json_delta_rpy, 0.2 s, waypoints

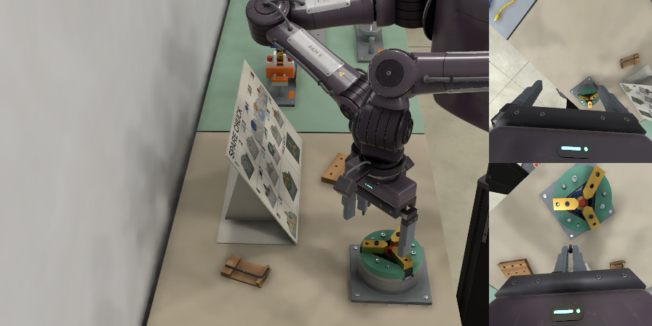R 281 -143 152, 0 0 -100, 95 30 0, 9. L 506 80 368, 0 0 -100, 0 -100 0, 110. Base. Camera 1168 626 1161, -47 -64 -61, -78 63 -5

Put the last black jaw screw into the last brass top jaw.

{"right": {"position": {"x": 3.3, "y": 51.6, "z": 7.4}, "rotation": {"roll": 0.0, "pitch": 0.1, "yaw": 13.0}, "grip": 0.00}, "left": {"position": {"x": -0.1, "y": 0.6, "z": -0.5}, "rotation": {"roll": -0.1, "pitch": 0.0, "yaw": 0.0}}, "base": {"forward": 0.0, "left": 0.1, "turn_left": 0.0}}
